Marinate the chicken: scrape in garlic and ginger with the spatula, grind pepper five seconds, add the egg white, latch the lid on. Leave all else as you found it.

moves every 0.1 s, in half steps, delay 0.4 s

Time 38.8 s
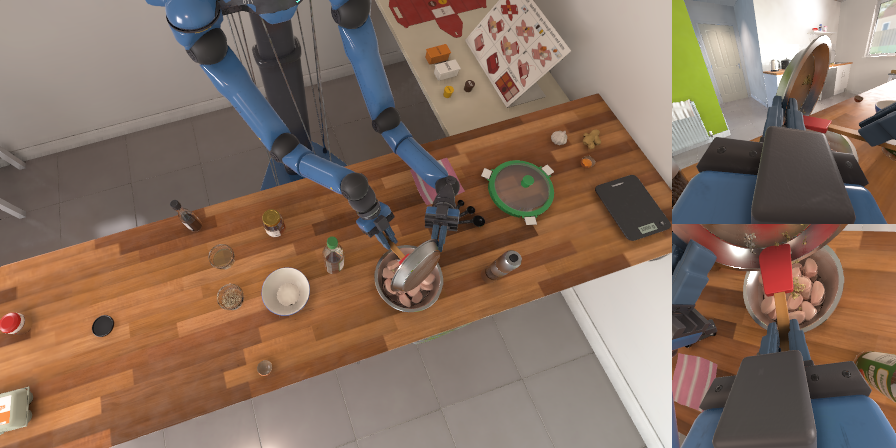C568 R536770345548575455424510436017e454755423 L566755336471480406406527523009e538766457

R487514514 L500498500
R476506511497502501500 L502496496505500504500
R466496509497502503500 L506494492511500509500
R469480513496502505500 L511494485518500514500
R473466512498504506500 L515494480523500518500
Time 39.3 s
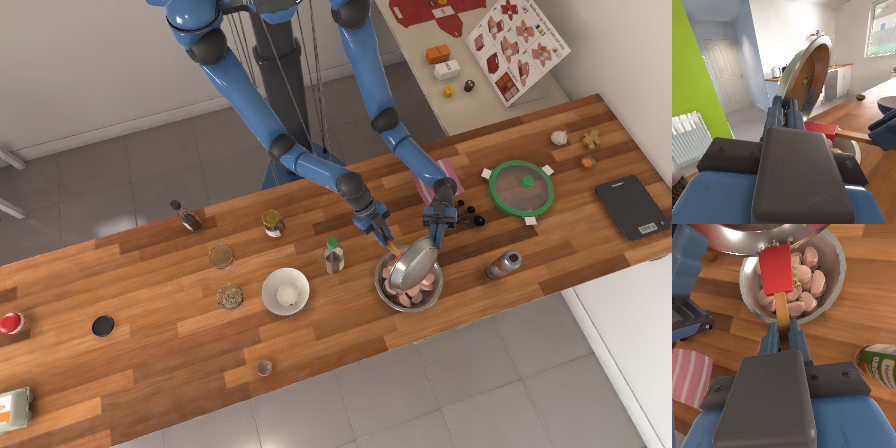C568 R534773348548575455424510435017e451759425 L565755338470477408408532522009e538767458

R474452504498504504500 L518494479526500522500
R472442495497504503500 L520496478527500523500
R469436480496502505500 L520498478527500523500
R470434468498500506500 L518502479527500523500
R473436460498500504500 L516504478527500523500
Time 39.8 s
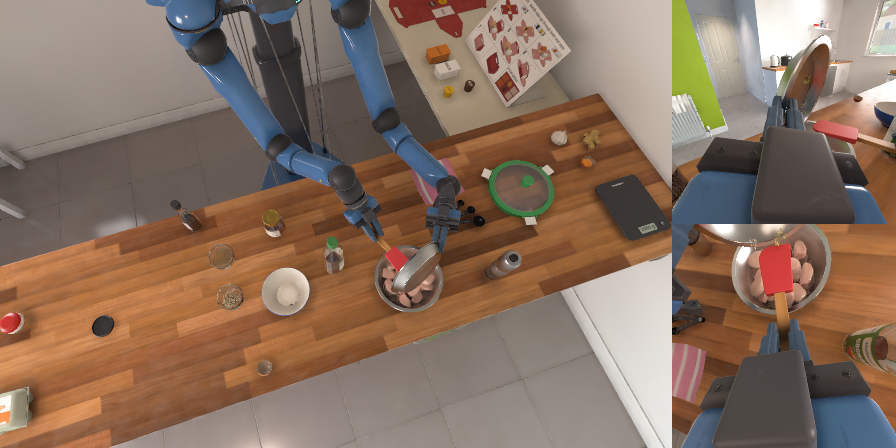C568 R526770351545575452423506437017e448763428 L567755334472486405405519526009e539765456

R479442458497500503500 L516504478526500522500
R488456462497500503500 L512504483521500518500
R495468470 L509504489516500513500
R500480485
L500498500501500503500
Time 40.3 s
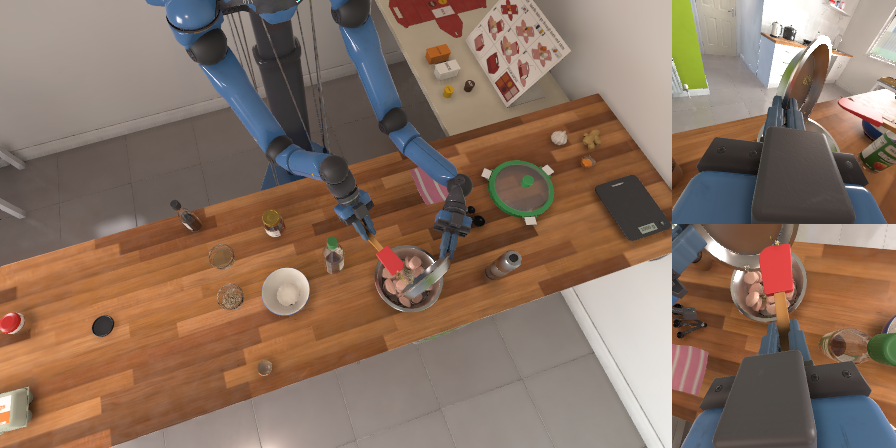C568 R518753345542576450422502438017e450757421 L573755328472507404404491527009e544758450

hold
hold
hold
L500498500
R500500500
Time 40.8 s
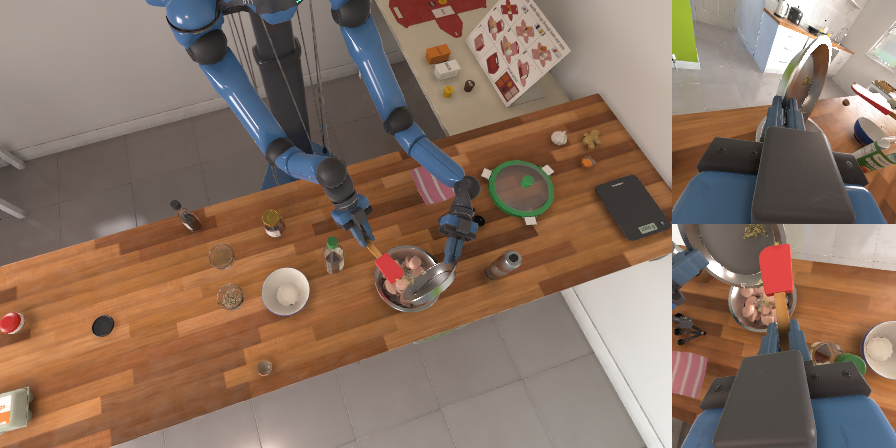C568 R517746338541575449422500438017e451751416 L575757325471516406406478525009e546753446

hold
hold
hold
R508488506 L501498503497500501500
R519478506503502499500 L501498503494498504500
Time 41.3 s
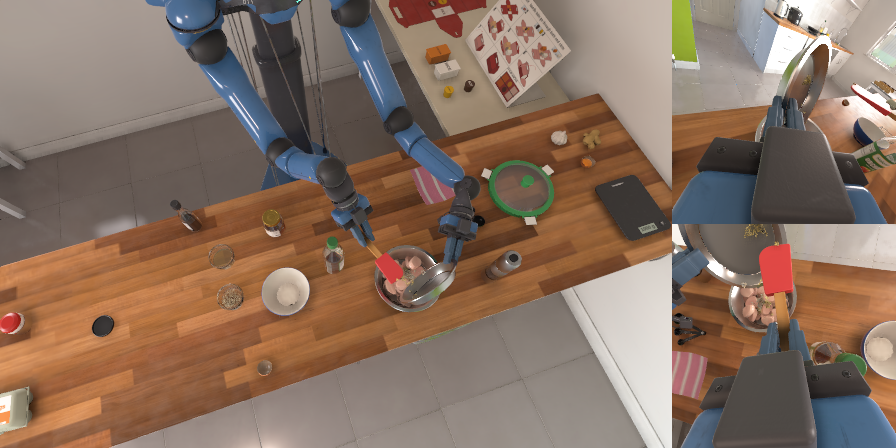C568 R517746338541575448422500438017e451751416 L575756325471516406406478525009e546753446

R532482496505502498500 L504498502493498506500
R544494484506502496500 L504500500494500508500
R555502473508504492500 L506500496498500510500
R561508469508506491500 L506502496501498509500
R554508471507504490500 L505500498501498507500
R546508474504504491500 L503500499499500506500
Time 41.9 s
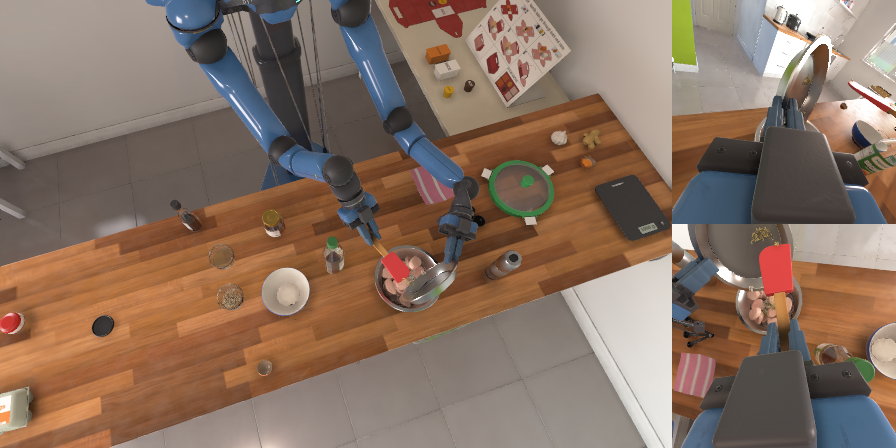C568 R522743338541576450421502439017e454748415 L575756325472511405406476525009e546754446

R534508477502502494500
R524508480
R516508483 L500496500500500500500
R510504487
R506502492
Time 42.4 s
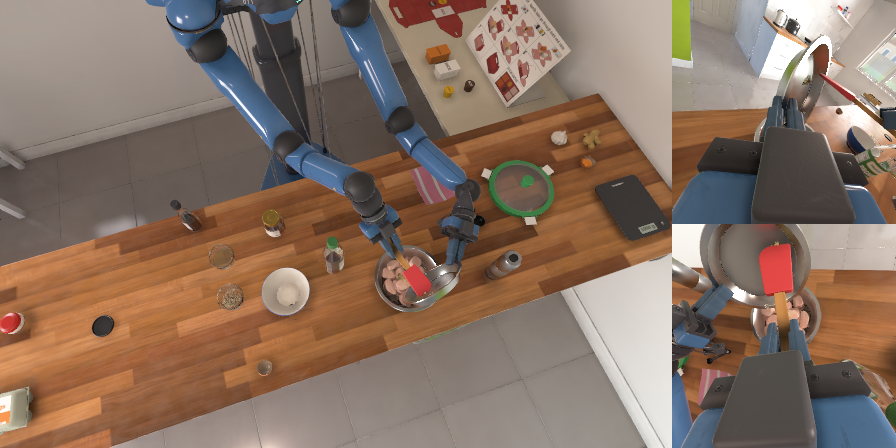C568 R537746330544576453419512443017e460736410 L577757324471510405408469524009e547752445

R502500494 L497498503
R501500498
R497502501
R495508502
R492514503499500502500
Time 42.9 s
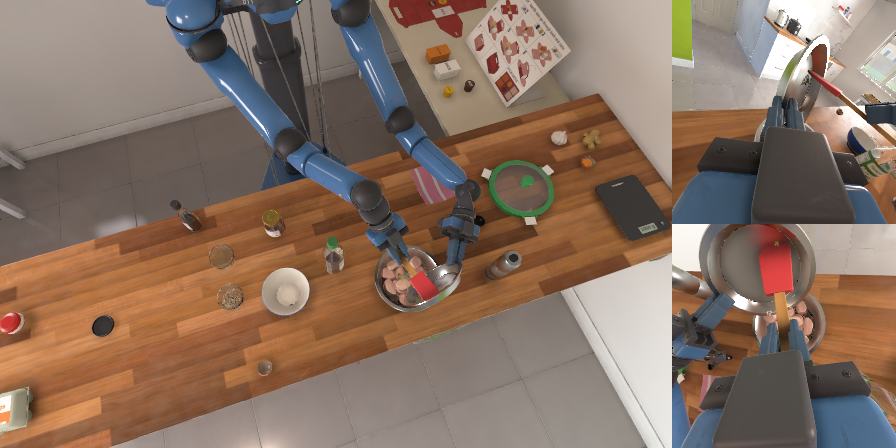C568 R541748326545576454419513442017e462730408 L577757324472510404408469524009e547752445

R490520504500500504500
R491522507
R492526509505500498500
R493528512508502497500
R494530515508504497500
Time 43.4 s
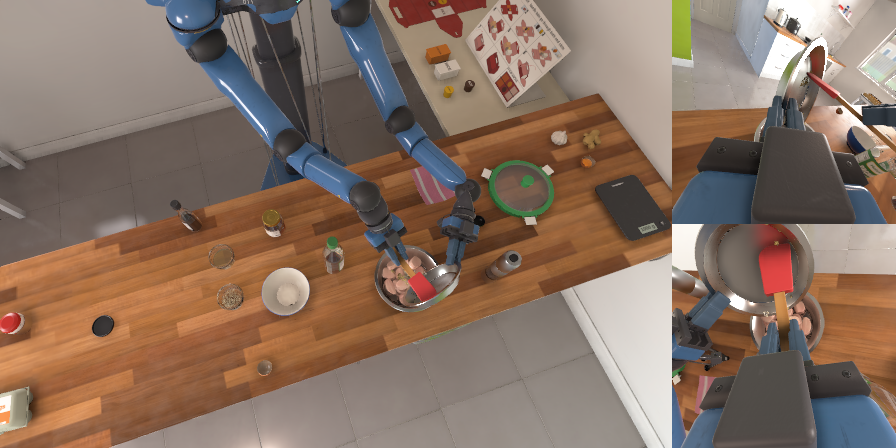C568 R540750326544576453419512442017e462731409 L577757324472510405408469524009e547752445

R495532517506502496500
R496530516502498501500 L499496502497502501500
R496528514496496509500
R496524514490492518500 L497496503496500500500
R492520514483488525500 L495496507493500497500
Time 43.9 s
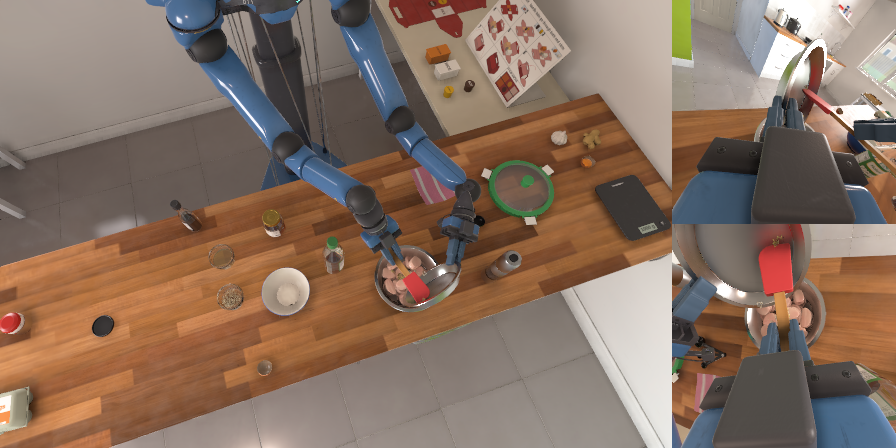C568 R538758329545578456418516444017e460737410 L577757324472510405408469524009e547752445

R493514512481488529500 L491492511488502493500
R495512513481490529500 L489490515483502488500
R496506514480494526500 L487492516479500487500
R498504514481498524500 L484490517476500485500
R498500514484504522500 L482490523475502483500
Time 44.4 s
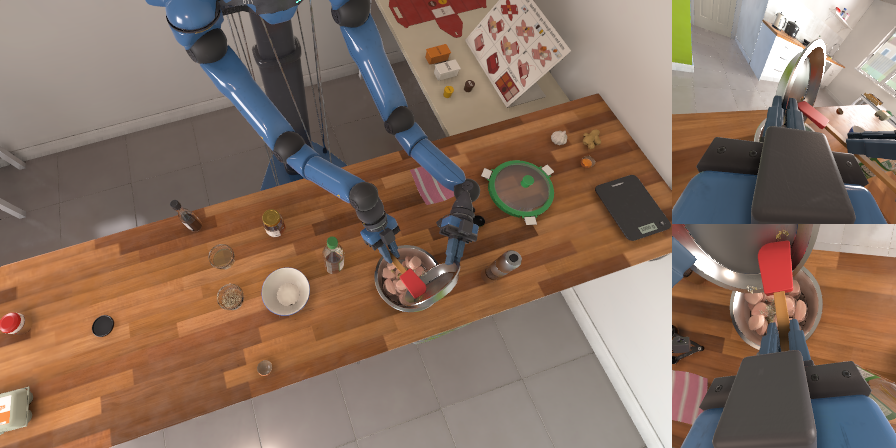C568 R536765333537579452422499438017e459742414 L576757325472507404407473525009e547753446

R499502517487508516500 L481492524472502479500
R501504518492510508500 L480494526470502479500
R501506518497510501500 L478496526472502479500
R498506519499510497500 L479498524472502479500
R498508519502510496500 L480500522473502482500
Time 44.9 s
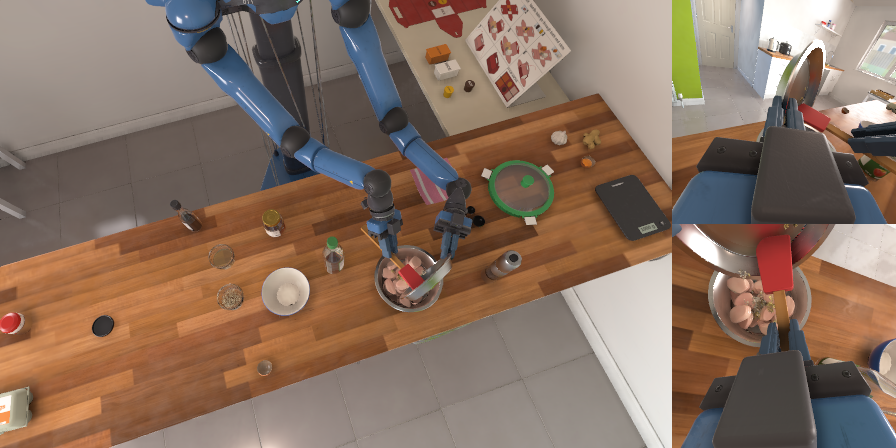C568 R535767336519577439426470440017e464743420 L573755329472492404404494529009e544759451

R497508516502508496500 L482500521477502484500
R497510516501508498500 L486502518480502485500
R496512516501506498500 L490502513483502488500
R492512514499504497500 L493502510487500490500
R484518517
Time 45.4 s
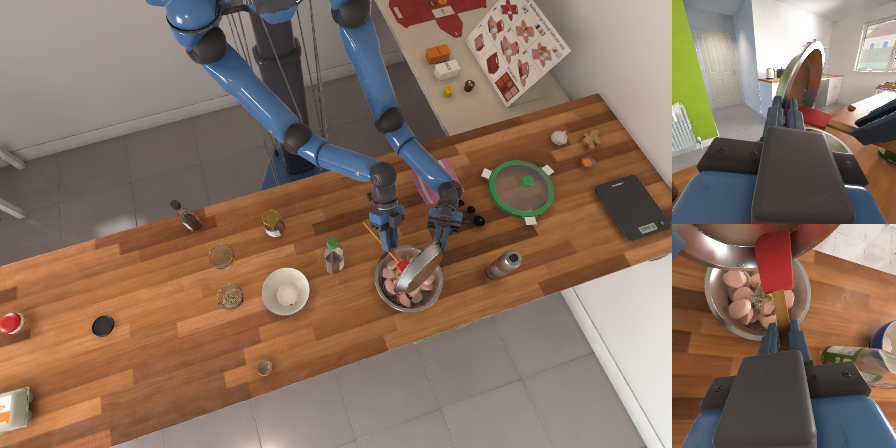C568 R535769341512576436420469448017e465745425 L567755336468473409406521527009e541763454

R479524519501500498500
R483514519508496492500 L501496498503500503500
R492496518513490484500 L502496496505500504500
R501482513518488479500 L501496498503500503500
R506476507519488476500 L500498500
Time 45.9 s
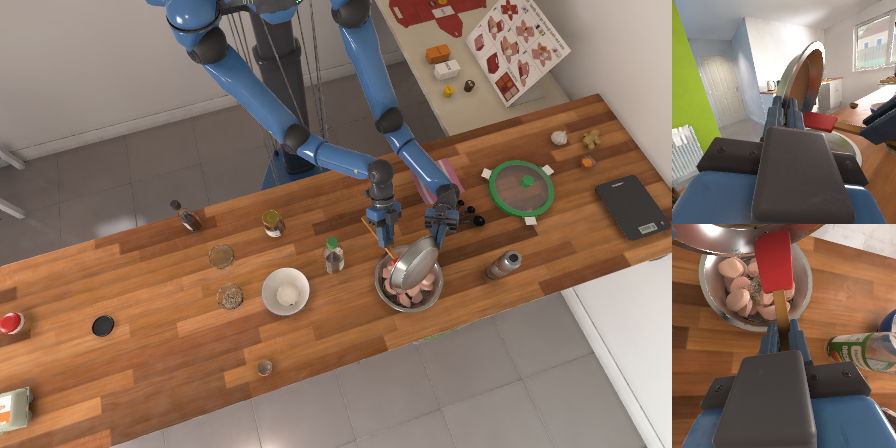C568 R533774346511575435418470451017e463750428 L566755338465466413408532524009e541763455

R510474498520488474500
R513476490522486474500
R515480485521486472500
R515486485520486474500
R514492487519488476500
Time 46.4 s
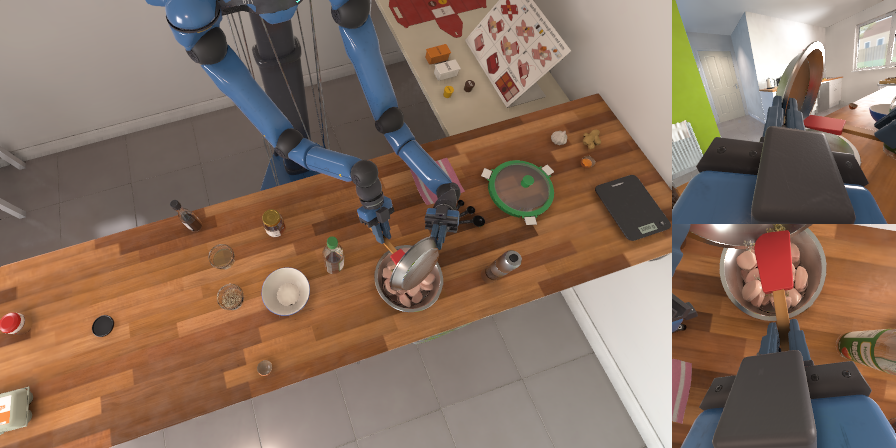C568 R532771349531580449420493441017e457755427 L566755338466468412408529525009e541764455

R514496488516490478500
R509504493510494487500
R507506499
R503508503501500498500 L496498505498502499500
R499510506 L494498504496502498500
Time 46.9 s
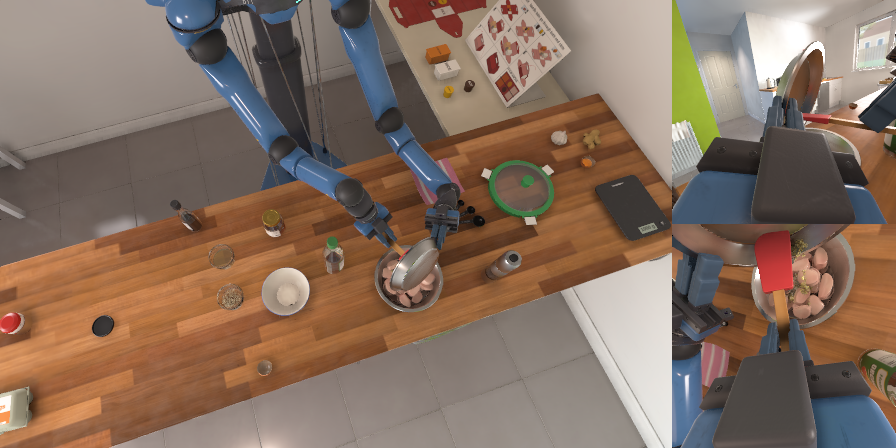C568 R536767345555578469430524433017e453752418 L566755338466468412408529525009e541764455

R494512508500498500500 L494500504496502498500
R491512511 L497498503496500498500
R488520519 L498498504
R485526526497500501500 L499498502
R483516525496504505500 L503496497503500503500
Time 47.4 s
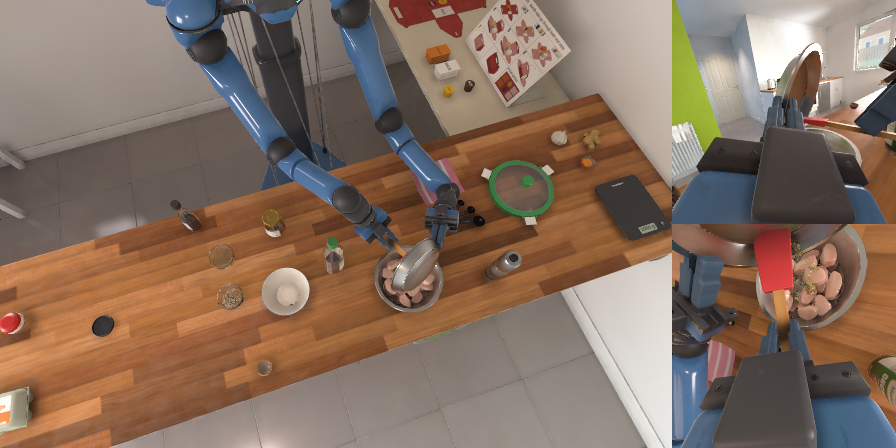C568 R537770346559576473432529432017e452752417 L566755338465467412408531525009e540764455

R482502523494508508500 L508494492509500508500
R478484521493510512500 L513492486518500514500
R471468518493510512500 L517494481524500521500
R461452510491510511500 L518494479526500522500
R455442503490508513500 L516496478527500523500
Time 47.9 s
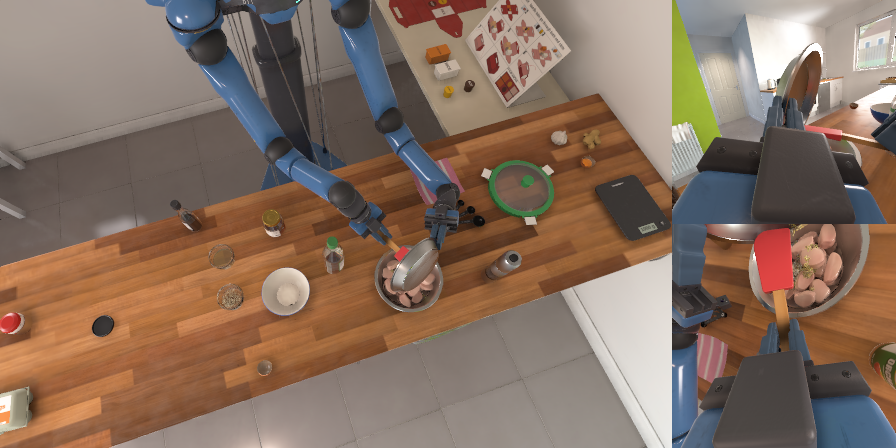C568 R533774351557577471430526433017e449758422 L566755338466468412408529525009e541764455

R449434491492506514500 L516496477527500523500
R448428480490504513500 L518500477527500523500
R452428471490502513500 L518504479527498523500
R459434468491500511500 L517504481524498519500
R474460478494500508500 L509502489512500512500
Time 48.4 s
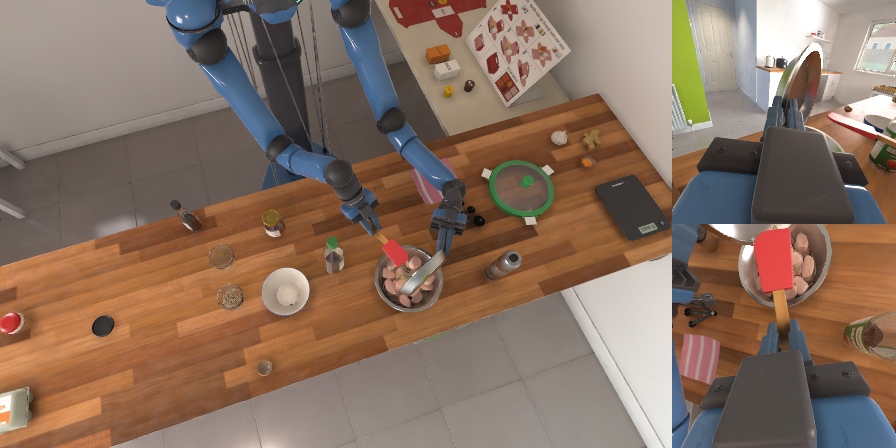C568 R523763354545580460423512438017e449760425 L570754332470485406405504530009e542762453

hold
hold
L499496502500500500500
hold
R500498500
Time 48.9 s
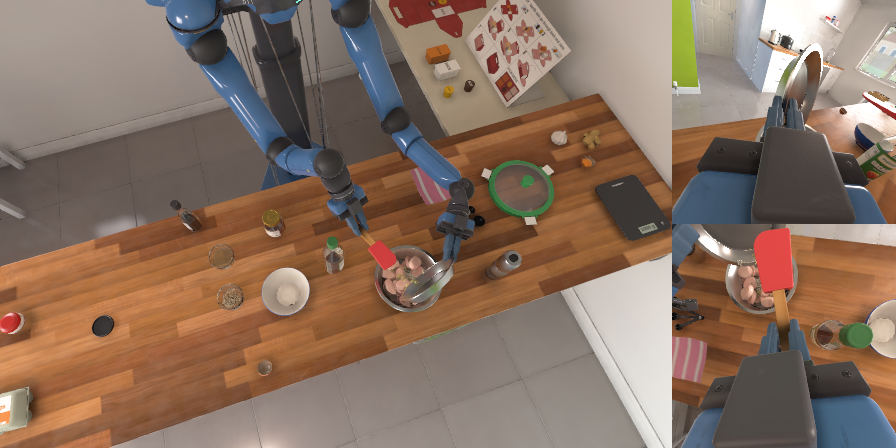C568 R513748347537581453421500438017e451754419 L574755327472499404405484528009e545757449

hold
hold
R506496507 L497496503494502498500
R511500515501500503500 L495492507490502493500
R512520523504500506500 L493490512483502488500
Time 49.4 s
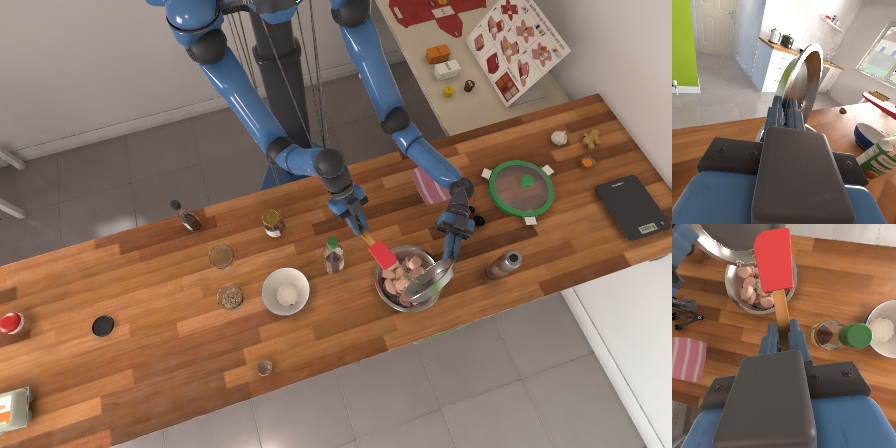C568 R513748347537580453421500438017e451754419 L574755327472499404405484528009e545757449

R513542525505500509500 L488488519475502483500
R520554519504500510500 L484488523469504476500
R530556511504500510500 L480488526467504475500
R537552500504502510500 L477492527467502475500
R543542490502504510500 L477494527467502475500
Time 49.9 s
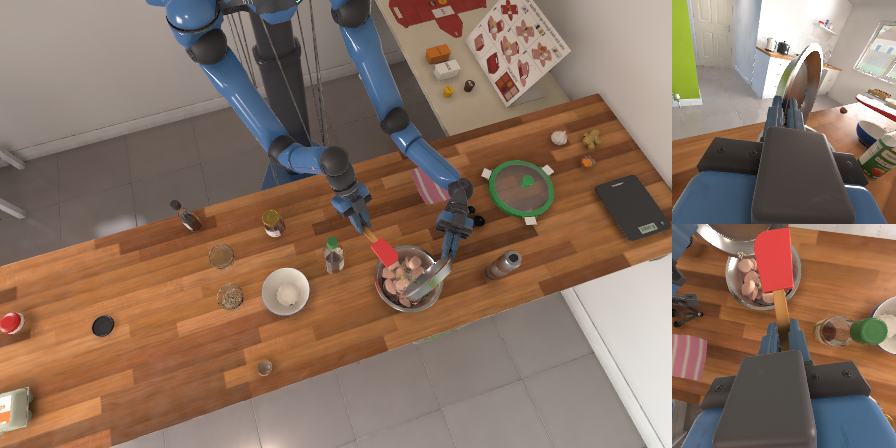C568 R515751351534583455421499438017e452754420 L573754329470492405405493530009e545758450

R546526483503504508500 L481496524471502477500
R546514478504502506500 L484500522477502482500
R538504477503502503500 L488500517484502487500
R532498477 L491500511489502491500
R526498481 L492500508492500494500
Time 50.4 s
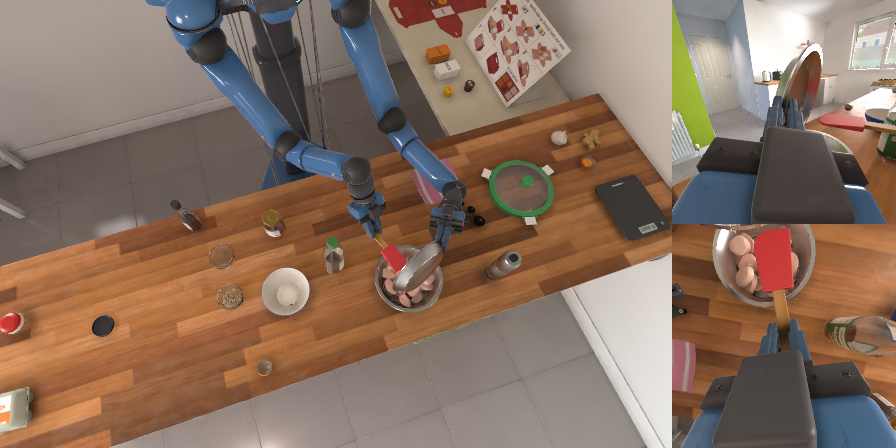C568 R525766351524587458420493440017e457752423 L567752336463472411408526530009e543761453

R521500485 L496498505494500498500
R514502488 L496498505496500498500
R508504492 L498498504496500498500
R499510497
R495512502500502500500 L497498503
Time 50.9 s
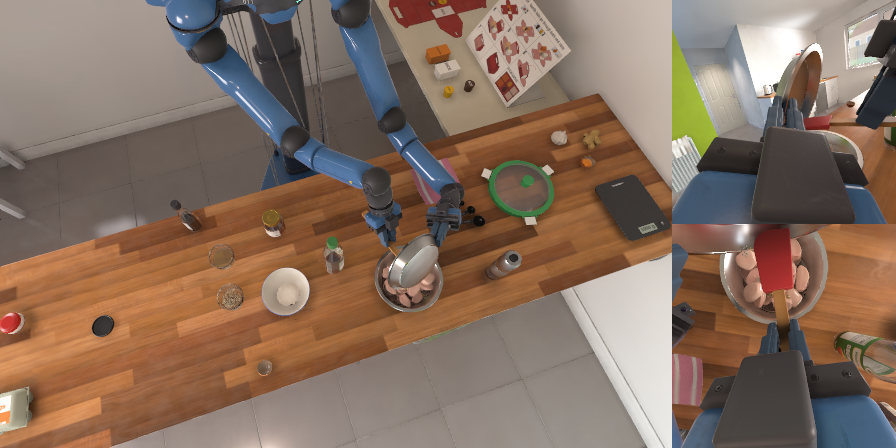C568 R535767345521589459420492441017e464741418 L565752339459465415412539527009e543762453

R492514508
R492514509
R491514511
R490514513
R487516514
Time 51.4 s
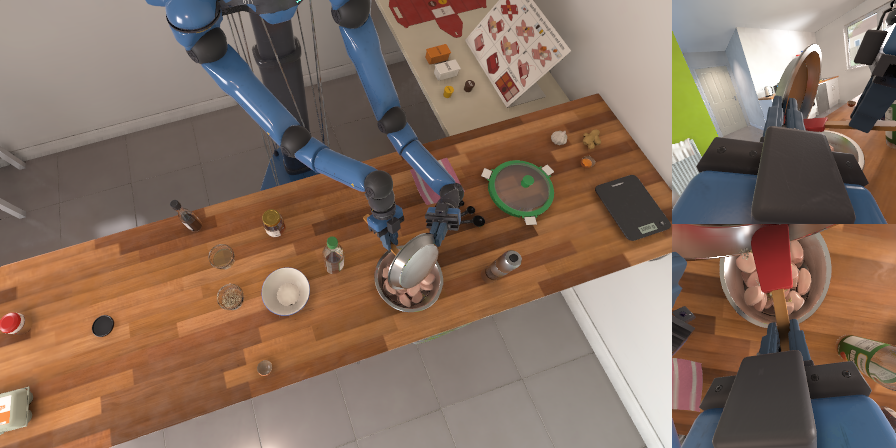C568 R536770344522589459420492441017e465739418 L565753340459465416412540526009e542762453

R488514512
R491506516505496493500 L500496500
R493494517510492487500 L501496498501500503500
R496482509514490482500 L501498498
R501474503518488477500
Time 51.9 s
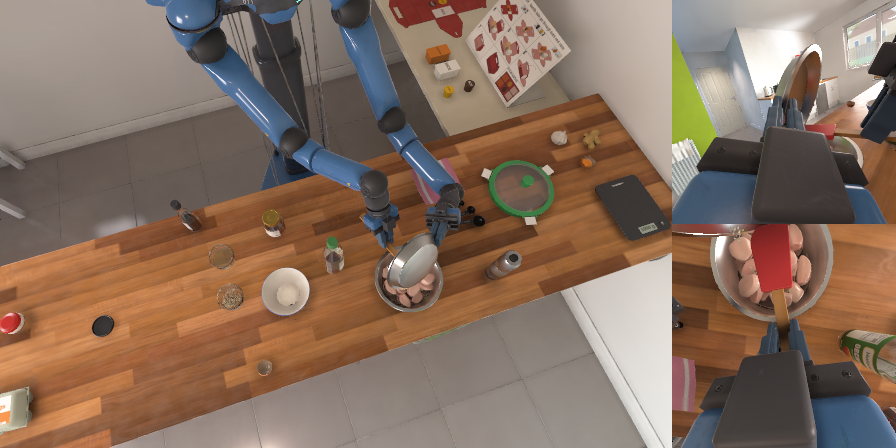C568 R533774347521589459420492441017e462745420 L565753340459465416412540526009e543762453

R506474496519488476500
R508474491519488476500
R510478487518488477500
R510486487516490478500
R512492488512492483500
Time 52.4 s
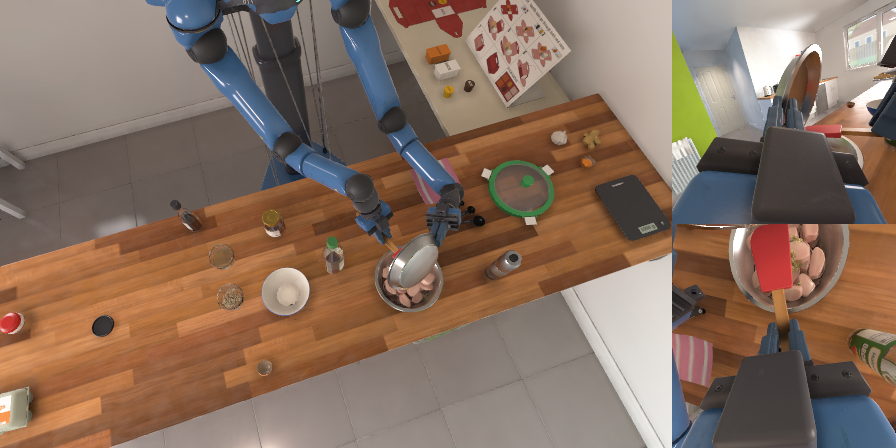C568 R532771350538588473425512435017e457748419 L565752339459465416412539526009e543761453

R512494488507494490500
R511502489 L498498504498500499500
R513510495 L498498504496500498500
R508512501 L498498504
R502510505
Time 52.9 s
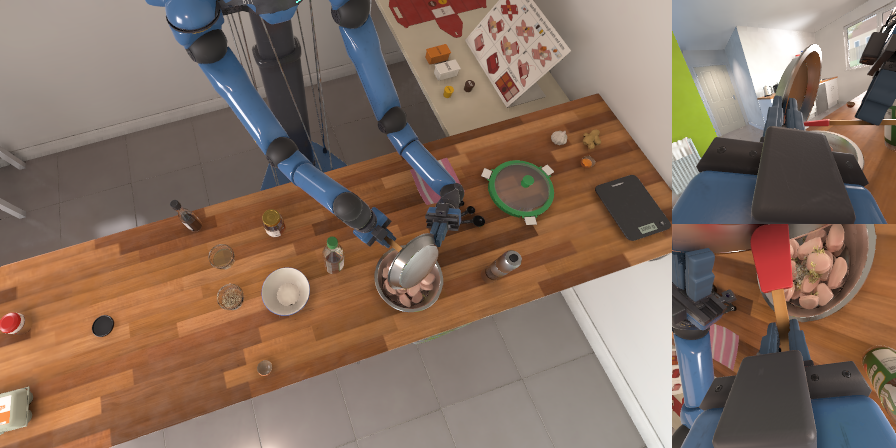C568 R536767346556582490436535431017e454744411 L565752339459465416412539526009e543761453

R496512509
R495514513
R494514515
R493514517
R491516516
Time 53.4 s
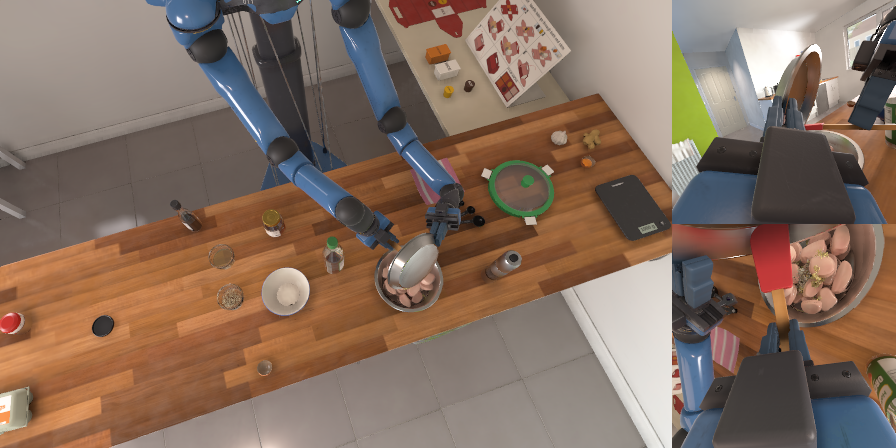C568 R538770345557582490437536431017e454742410 L565753340459464416412540526009e542762453

R491514516 L500498500
R486510518496504505500 L504496495505500504500
R481500520493510512500 L508494491511500509500
R476480520491514516500 L513492486518500514500
R474458515489514515500 L517492481523500518500
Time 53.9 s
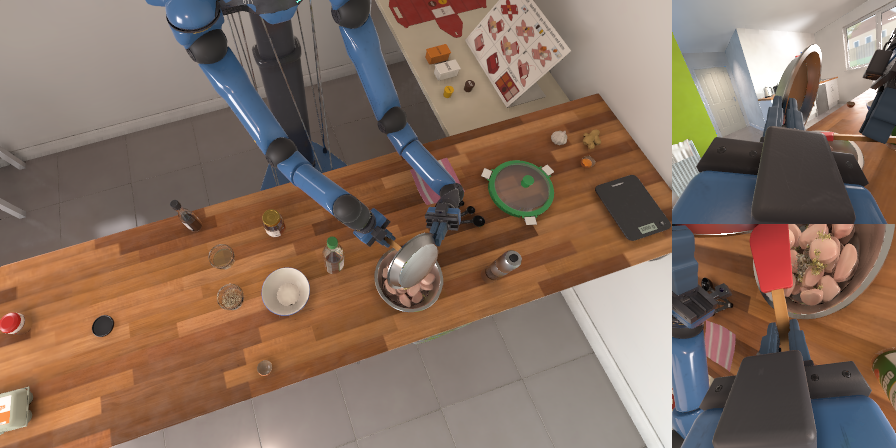C568 R536774349557582490437536431017e453747413 L565752340459464416412540526009e543762453

R469440502489512515500 L519494476526500522500
R463426489489510515500 L520494474527500523500
R462416473488508517500 L520496474527500523500
R463414458488504517500 L522500474527498523500
R466416447488502517500 L519504476526498522500
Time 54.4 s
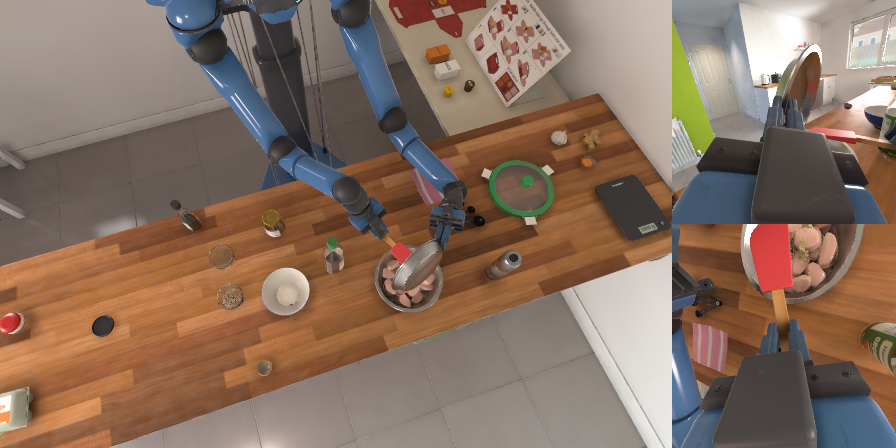C568 R529769354545586478426523436017e452753418 L568751336462473411408524532009e543761453

R472424443488500517500 L518506477526500522500
R484440450492500509500 L515504480521500518500
R496458464 L513502486516500513500
R500478480 L505502493
L500498500502500501500
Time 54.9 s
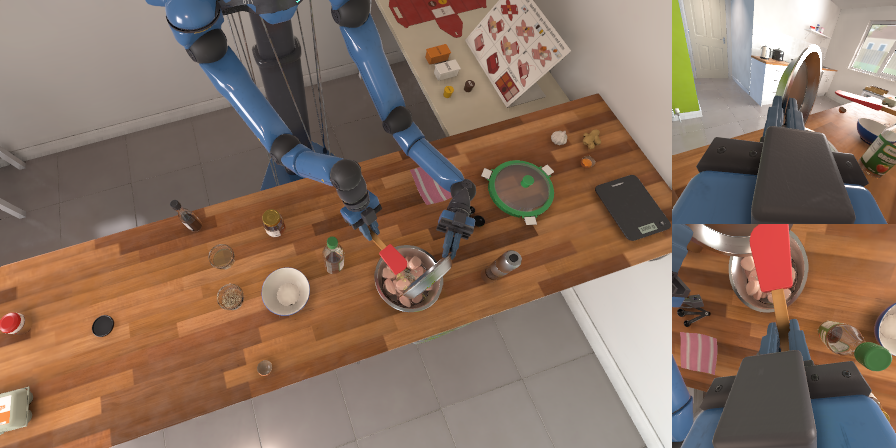C568 R520747343531589467421504438017e457742412 L574752328467490406406496534009e546756449

hold
hold
hold
L500498500
R498498499 L497496501499500502500
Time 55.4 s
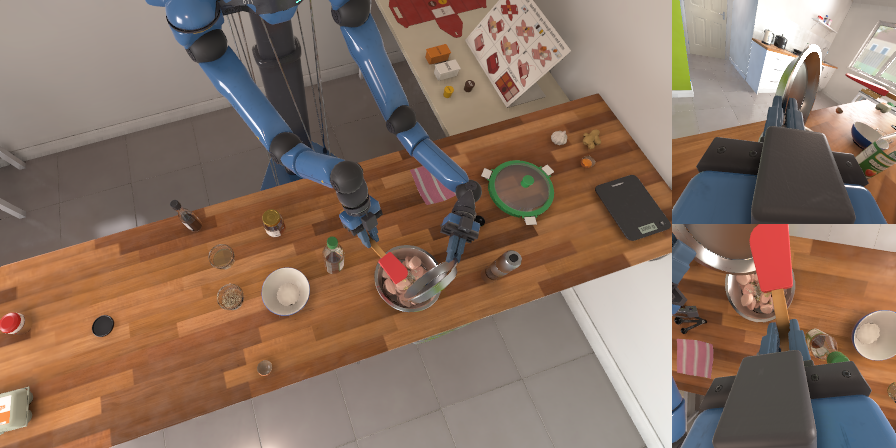C568 R519739336528589465421500438017e459732407 L576753325467498406407485533009e548752446

R490494493500504500500 L488492502502498505500
R475488483500508500500 L478488501507496509500
R455482468500514500500 L459478504512494518500
R437478454503520499500 L439470505518490525500
R423474446503526499500 L424462505522488531500
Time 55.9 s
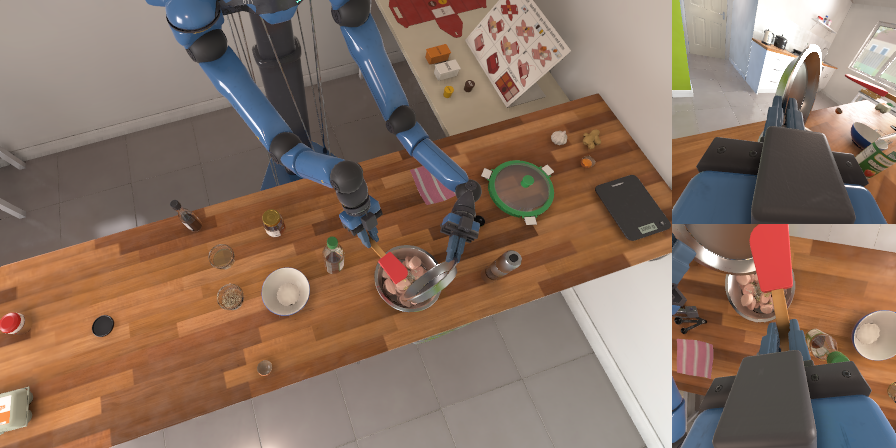C568 R518739336528589464421500439017e459732407 L575753325467498405407484532009e548752446

R414474442502528501500 L417458506524486536500
R408478439502530501500 L414460509525484539500
R401480441501534498500 L411460510527484540500
R397490445503538499500 L411462510528484540500
R394498448502538501500 L410464512530484543500
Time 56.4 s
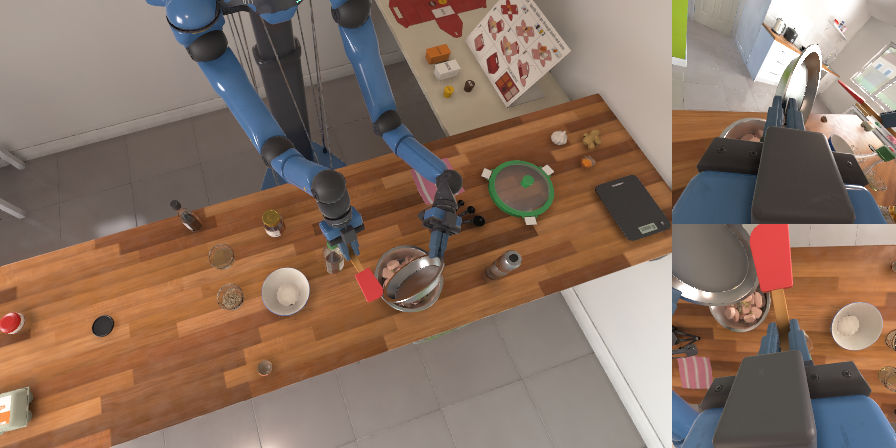C568 R503734324521590461411501454017e454729401 L560745326476508403411459519009e538761450

R392508456502538501500 L409468514530484543500
R389520464503538499500 L409470515528484540500
R391528469503536499500 L405470518528484540500
R394532472502532501500 L402472521528484540500
R404532476502526501500 L411476521524486536500
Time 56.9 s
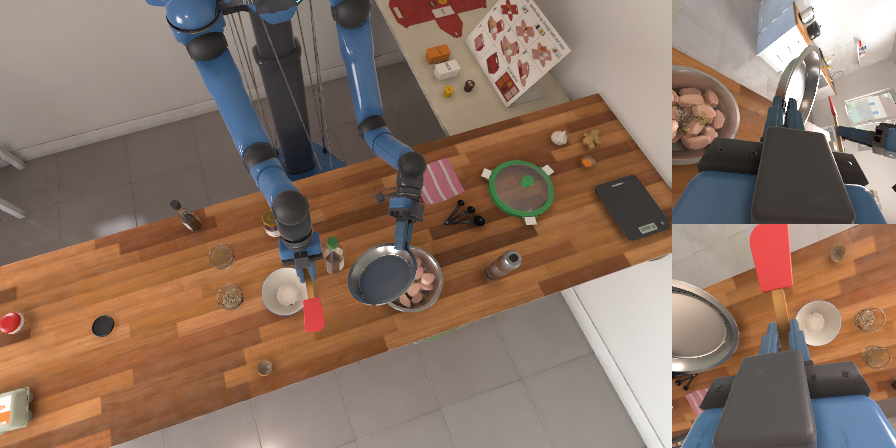C568 R475731308508591458401502487017e443724392 L536736329485528405432427490009e526765449

R417528480502520501500 L425482518520490530500
R442518484500512500500 L448486515513492521500
R467510490500508500500 L469492511508496512500
R486504498 L485496505504498506500
hold
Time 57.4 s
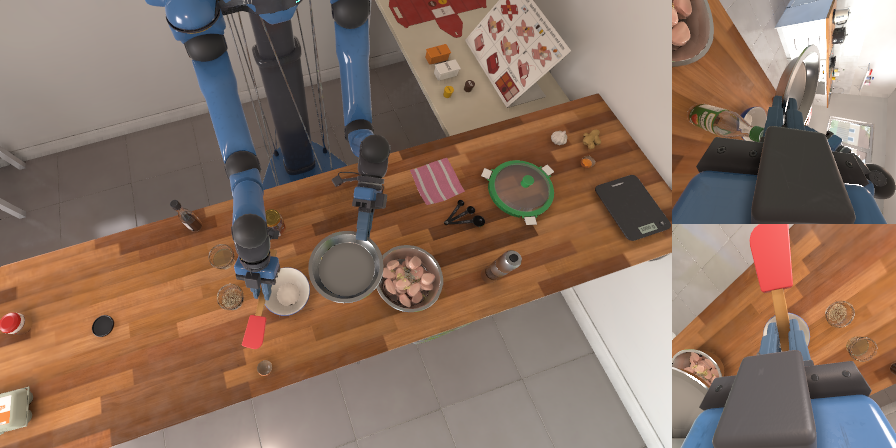C568 R446740300496592460402503517017e430728388 L510729334485546413465415461009e514760441

L501498503
hold
hold
hold
B500494496
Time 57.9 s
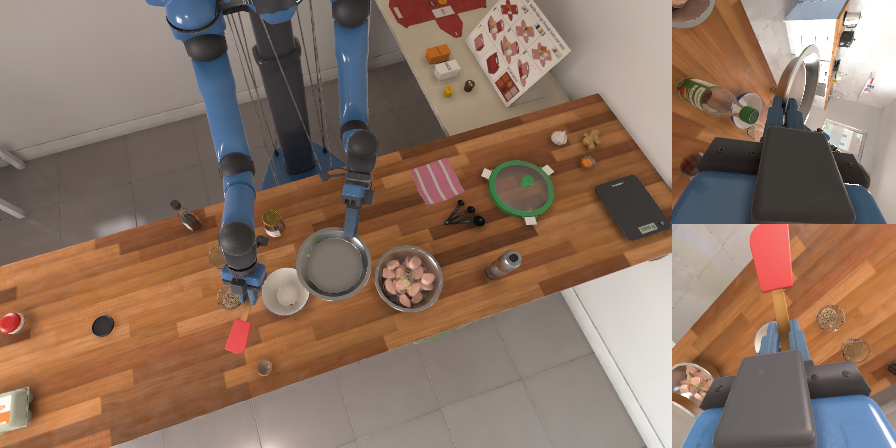C568 R439742298494592461403503522017e425729387 L504727336485551415473415454008e510758438

R500498500 B501482489
B502470482
B502460475
B502451470
L488498498 B502445466
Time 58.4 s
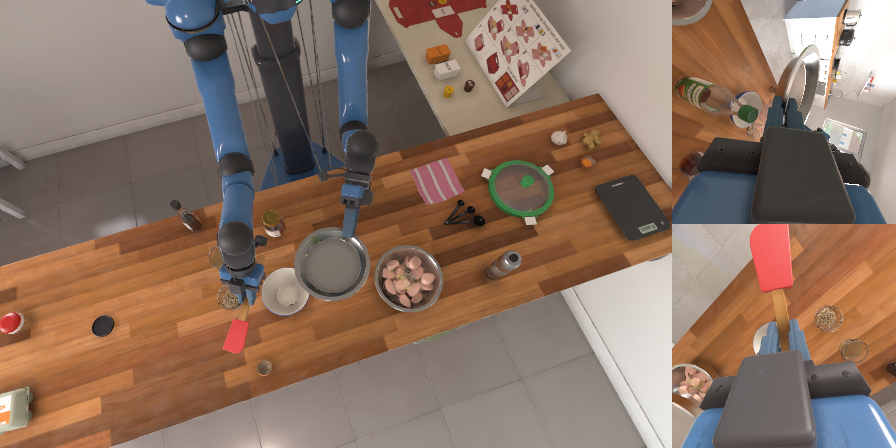C568 R436742298493592461403502523017e424729387 L502727335483550415473415455009e509758438

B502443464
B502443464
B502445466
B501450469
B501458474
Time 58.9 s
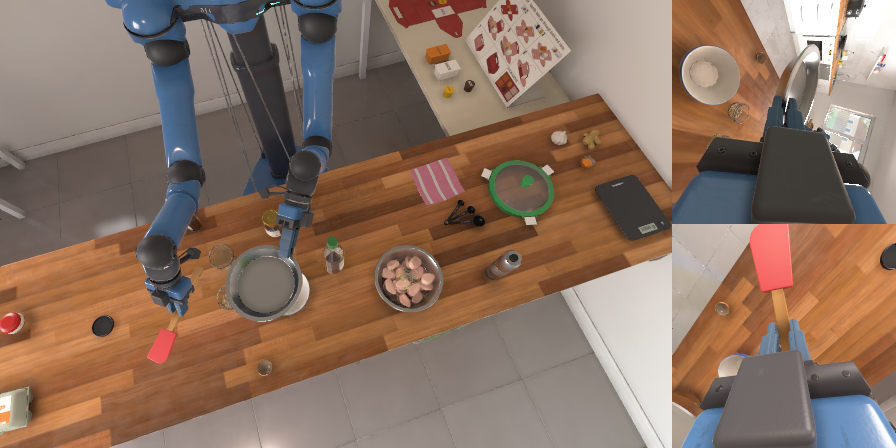C568 R387743291489592462406503534017e390729382 L457728321474551418468415458009e480758424

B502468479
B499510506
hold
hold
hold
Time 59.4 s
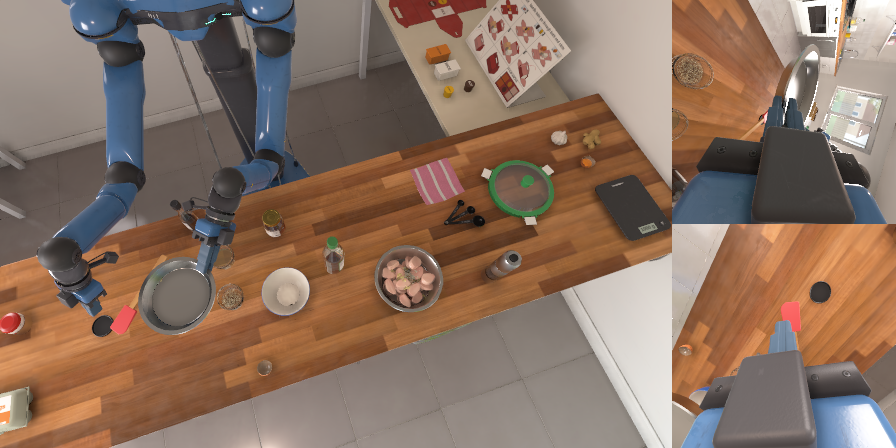C568 R336743291485592464411503545000e348729382 L408727313465551421463415462008e442758412

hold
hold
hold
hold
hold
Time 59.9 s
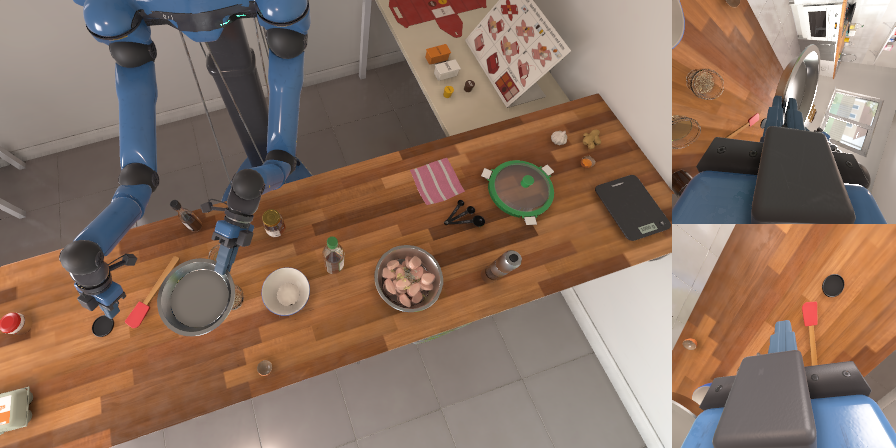C568 R352742291484592463409501542000e353729382 L424728315466550421465415461008e447758414

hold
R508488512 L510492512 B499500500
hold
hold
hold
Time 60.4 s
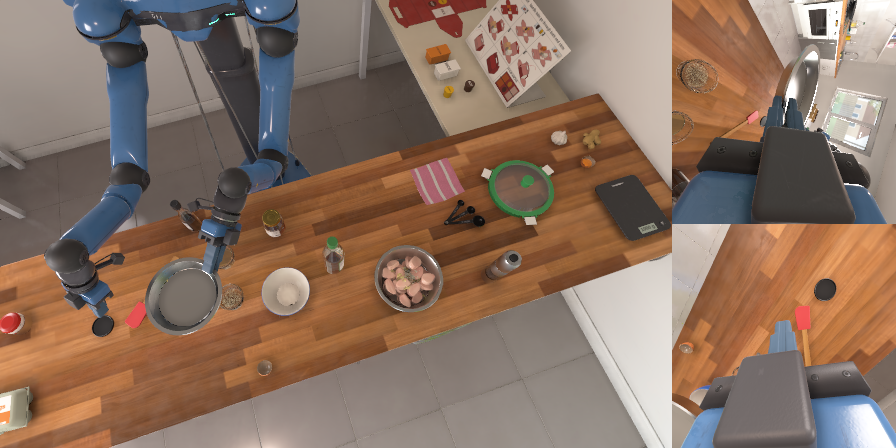C568 R344744290485592464410503543000e351729382 L416729313467551421464416461008e445758413

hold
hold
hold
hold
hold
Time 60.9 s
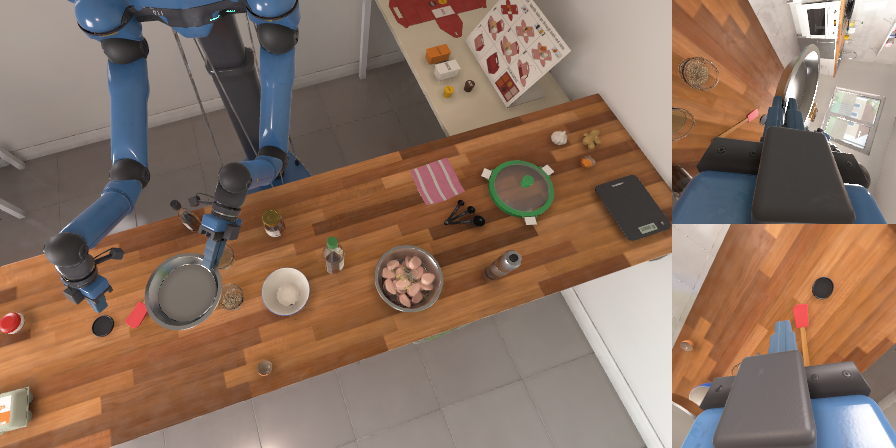C568 R343742293485592463410503543000e351729383 L415727316466551421463415462008e445758414

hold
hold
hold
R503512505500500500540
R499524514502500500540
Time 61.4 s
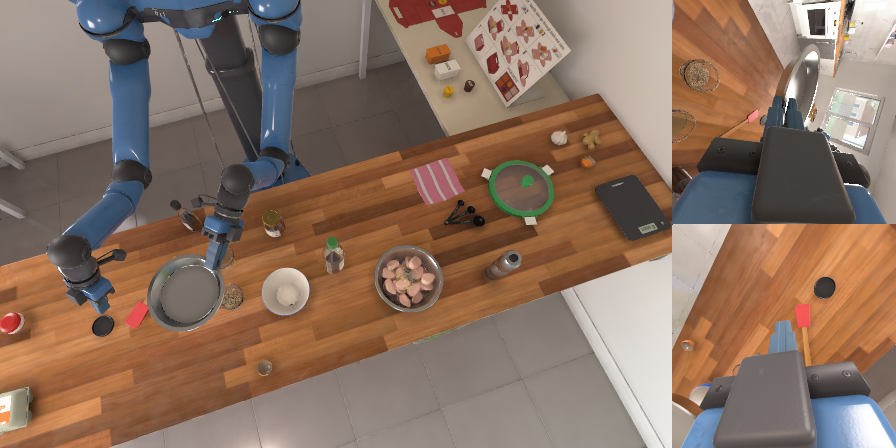C568 R344742293485592463410503543000e351729382 L416727316466550421464415461008e445758414

R495546526504500499540
R492566535505500497540
R494588546509500498540
R498598555511500496531
R505598562513502494500
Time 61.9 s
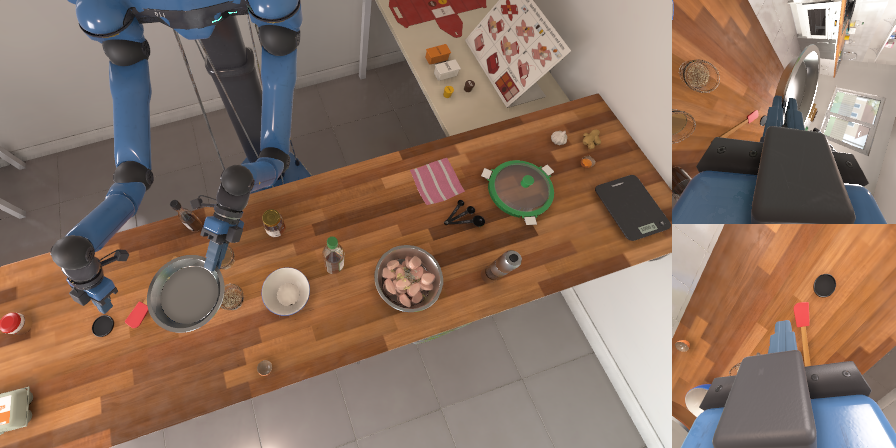C568 R344746294485592464410502543000e351731384 L417728315466551421464415461008e445758414

R508594567517502495500
R511582563517500495500
R508568556515500495500
R505546542511500496500
R504526525509500498500
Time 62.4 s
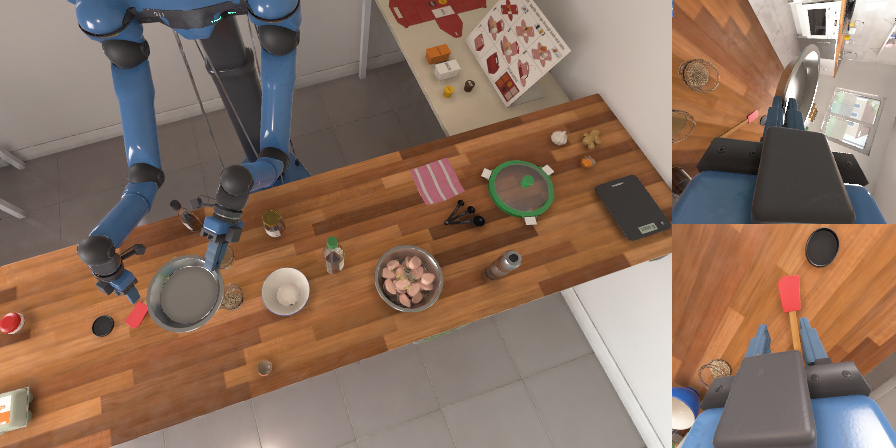C568 R344772308489596474410502544044e349749394 L416728315466551421464415461008e445758414

R502512513
hold
hold
R500498500
R500500500
